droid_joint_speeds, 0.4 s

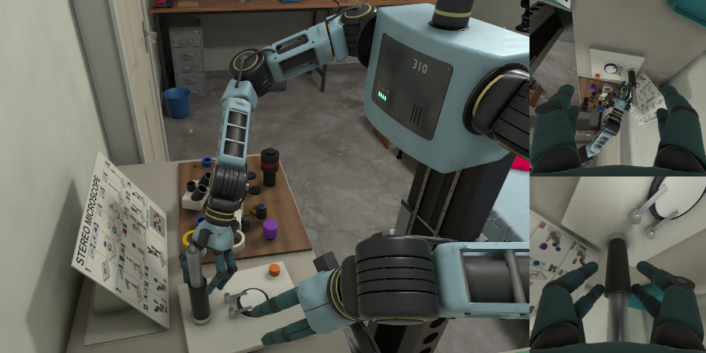R joints 69 22 -103 82 -127 41 127, 539 -2 126, 38 33 -87, -64 77 0, 50, tips 18 -33 131, 19 33 131, -19 28 132, -19 -28 132. L joints 116 79 -121 107 -57 67 25, 443 274 347, 6 -54 -84, 99 12 0, 112, tips 19 66 131, 19 -66 131, -19 -66 131, -19 66 131. Torso joints 857. Base. Camera 623 567 811, -29 -75 -59, -93 36 1

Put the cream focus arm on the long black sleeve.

[0.12, 0.09, 0.06, 0.19, 0.07, 0.15, 0.00, 0.55, 0.000, 0.000, 0.000, 0.000, 0.000, 0.000, 0.000, 0.014, 0.000, 0.000, -0.012, 0.000, 0.00, 0.00, 0.00, 0.00, 0.00, 0.00, 0.00, 0.00, 0.000, 0.000, 0.000, 0.000, 0.000, 0.000, 0.000, 0.000, 0.000, 0.000, 0.000, 0.000, 0.000, 0.000, 0.000, 0.000]
